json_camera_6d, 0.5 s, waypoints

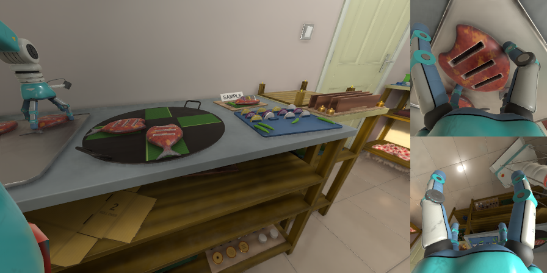R 435 -9 -188, 0 89 45, -77 -29 57, 126, tips 0 -73 123, 72 0 123, 0 72 123, -72 0 123. L -557 -64 549, 0 89 46, 96 -14 25, 100, tips 0 59 124, 90 0 113, 0 -55 125, -89 0 114. Base. Head 40 27. Camera 217, 0 -89 -45
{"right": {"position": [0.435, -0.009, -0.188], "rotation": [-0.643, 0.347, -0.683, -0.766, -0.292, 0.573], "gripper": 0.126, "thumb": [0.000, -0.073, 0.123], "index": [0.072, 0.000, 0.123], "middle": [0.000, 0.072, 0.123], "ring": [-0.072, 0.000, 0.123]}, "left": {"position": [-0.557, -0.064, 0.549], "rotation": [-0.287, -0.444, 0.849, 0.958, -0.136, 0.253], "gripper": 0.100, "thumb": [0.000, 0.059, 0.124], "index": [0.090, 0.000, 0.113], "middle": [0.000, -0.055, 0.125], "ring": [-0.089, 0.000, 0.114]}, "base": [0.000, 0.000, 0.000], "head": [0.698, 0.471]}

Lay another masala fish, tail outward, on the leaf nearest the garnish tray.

{"right": {"position": [0.435, -0.009, -0.188], "rotation": [-0.643, 0.348, -0.683, -0.766, -0.292, 0.572], "gripper": 0.126, "thumb": [0.000, -0.073, 0.123], "index": [0.072, 0.000, 0.123], "middle": [0.000, 0.072, 0.123], "ring": [-0.072, 0.000, 0.123]}, "left": {"position": [-0.508, -0.101, 0.534], "rotation": [-0.423, -0.422, 0.802, 0.906, -0.197, 0.375], "gripper": 0.083, "thumb": [0.000, 0.049, 0.124], "index": [0.080, 0.000, 0.119], "middle": [0.000, -0.043, 0.124], "ring": [-0.080, 0.000, 0.120]}, "base": [0.000, 0.000, 0.000], "head": [0.698, 0.471]}
